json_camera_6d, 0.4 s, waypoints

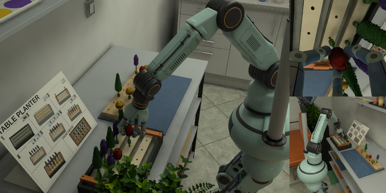R -61 136 1235, -28 72 64, -83 -52 22, 28, tips 0 -23 146, 18 10 146, -20 11 146. Base. Camera 981, 0 -81 -59
{"arm": {"position": [-0.061, 0.136, 1.235], "rotation": [-0.491, 0.467, -0.736, -0.826, -0.518, 0.223], "gripper": 0.028, "thumb": [0.000, -0.023, 0.146], "index": [0.018, 0.010, 0.146], "middle": [-0.020, 0.011, 0.146]}, "base": [0.000, 0.000, 0.000]}

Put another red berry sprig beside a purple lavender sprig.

{"arm": {"position": [-0.061, 0.152, 1.247], "rotation": [-0.491, 0.467, -0.735, -0.826, -0.518, 0.223], "gripper": 0.014, "thumb": [0.000, -0.016, 0.144], "index": [0.010, 0.006, 0.142], "middle": [-0.012, 0.007, 0.143]}, "base": [0.000, 0.000, 0.000]}
